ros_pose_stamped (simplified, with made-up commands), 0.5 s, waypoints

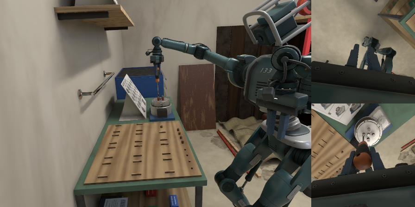R 487 -536 313, 2 1 -100, -60 -80 -2, 33. L 298 361 266, -1 0 -100, 30 -95 -1, 21. Base. Camera 703 823 536, -13 -94 -30, -99 16 -5
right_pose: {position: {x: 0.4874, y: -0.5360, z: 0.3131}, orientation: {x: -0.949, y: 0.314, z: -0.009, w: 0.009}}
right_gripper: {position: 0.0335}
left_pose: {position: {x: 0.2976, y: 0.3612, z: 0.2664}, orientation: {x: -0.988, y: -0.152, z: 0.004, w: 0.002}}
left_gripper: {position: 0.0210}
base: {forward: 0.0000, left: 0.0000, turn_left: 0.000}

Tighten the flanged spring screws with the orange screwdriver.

right_pose: {position: {x: 0.4875, y: -0.5381, z: 0.3082}, orientation: {x: -0.943, y: 0.333, z: -0.009, w: 0.009}}
right_gripper: {position: 0.0268}
left_pose: {position: {x: 0.2976, y: 0.3615, z: 0.2664}, orientation: {x: -0.988, y: -0.152, z: 0.004, w: 0.002}}
base: {forward: 0.0001, left: -0.0001, turn_left: 0.000}
